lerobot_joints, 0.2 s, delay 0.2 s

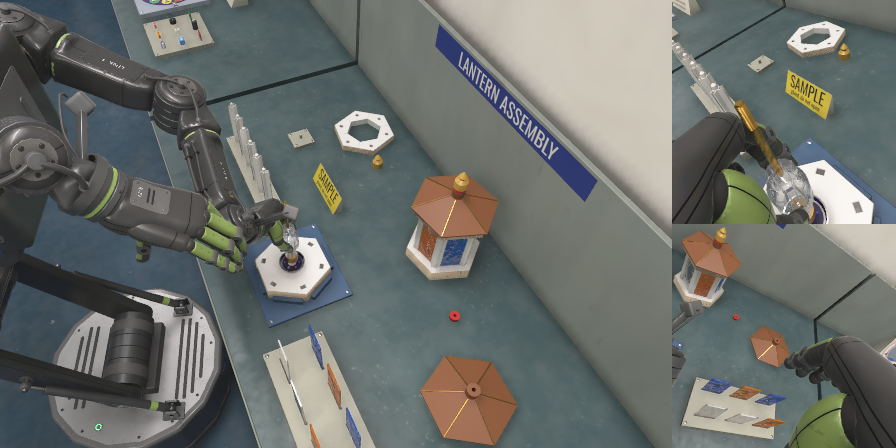R joints 1 127 22 123 107 -60 46, 399 -286 1201, 0 0 -100, 100 0 0, 96, tips 15 -12 123, 21 106 124, 4 106 125, -13 107 122, -28 104 102. L joints 71 -14 -90 60 42 -115 164, 509 -56 896, 36 -1 -93, -4 -100 0, 33, tips 15 -23 124, 24 -70 125, 6 -71 125, -10 -40 66, -21 -39 59. Torso joints 444. Base. Camera 547 -664 1731, 6 60 -80, 100 -10 0
{"right_j1.pos": 1.2, "right_j2.pos": 126.6, "right_j3.pos": 22.4, "right_j4.pos": 122.5, "right_j5.pos": 106.8, "right_j6.pos": -59.6, "right_j7.pos": 46.4, "right_grip.pos": 100, "right_thumb_x.pos": 14.9, "right_thumb_y.pos": -12.0, "right_thumb_z.pos": 123.1, "right_index_x.pos": 21.1, "right_index_y.pos": 105.6, "right_index_z.pos": 124.2, "right_middle_x.pos": 3.9, "right_middle_y.pos": 106.3, "right_middle_z.pos": 125.3, "right_ring_x.pos": -12.6, "right_ring_y.pos": 106.7, "right_ring_z.pos": 121.6, "right_little_x.pos": -28.2, "right_little_y.pos": 104.4, "right_little_z.pos": 102.2, "left_j1.pos": 71.2, "left_j2.pos": -14.3, "left_j3.pos": -89.9, "left_j4.pos": 60.1, "left_j5.pos": 41.8, "left_j6.pos": -115.4, "left_j7.pos": 164.5, "left_grip.pos": 34, "left_thumb_x.pos": 14.9, "left_thumb_y.pos": -23.1, "left_thumb_z.pos": 124.3, "left_index_x.pos": 24.1, "left_index_y.pos": -70.1, "left_index_z.pos": 125.2, "left_middle_x.pos": 6.2, "left_middle_y.pos": -71.0, "left_middle_z.pos": 125.0, "left_ring_x.pos": -10.2, "left_ring_y.pos": -39.9, "left_ring_z.pos": 65.9, "left_little_x.pos": -21.2, "left_little_y.pos": -39.2, "left_little_z.pos": 59.5, "t1.pos": 443.8, "forward.pos": 0.0, "left.pos": 0.0, "turn_left.pos": 0.0}

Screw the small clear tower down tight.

{"right_j1.pos": 1.1, "right_j2.pos": 126.6, "right_j3.pos": 22.4, "right_j4.pos": 122.7, "right_j5.pos": 106.7, "right_j6.pos": -59.4, "right_j7.pos": 46.5, "right_grip.pos": 100, "right_thumb_x.pos": 14.9, "right_thumb_y.pos": -12.0, "right_thumb_z.pos": 123.1, "right_index_x.pos": 21.1, "right_index_y.pos": 105.6, "right_index_z.pos": 124.2, "right_middle_x.pos": 3.9, "right_middle_y.pos": 106.3, "right_middle_z.pos": 125.3, "right_ring_x.pos": -12.6, "right_ring_y.pos": 106.7, "right_ring_z.pos": 121.6, "right_little_x.pos": -28.2, "right_little_y.pos": 104.3, "right_little_z.pos": 102.2, "left_j1.pos": 75.0, "left_j2.pos": 0.7, "left_j3.pos": -96.9, "left_j4.pos": 86.4, "left_j5.pos": 37.3, "left_j6.pos": -100.0, "left_j7.pos": 146.4, "left_grip.pos": 14, "left_thumb_x.pos": 17.2, "left_thumb_y.pos": -50.5, "left_thumb_z.pos": 115.0, "left_index_x.pos": 21.7, "left_index_y.pos": -54.7, "left_index_z.pos": 120.8, "left_middle_x.pos": 6.2, "left_middle_y.pos": -57.4, "left_middle_z.pos": 120.3, "left_ring_x.pos": -10.1, "left_ring_y.pos": -40.4, "left_ring_z.pos": 61.2, "left_little_x.pos": -20.3, "left_little_y.pos": -39.3, "left_little_z.pos": 56.0, "t1.pos": 444.8, "forward.pos": -0.1, "left.pos": 0.1, "turn_left.pos": 0.0}
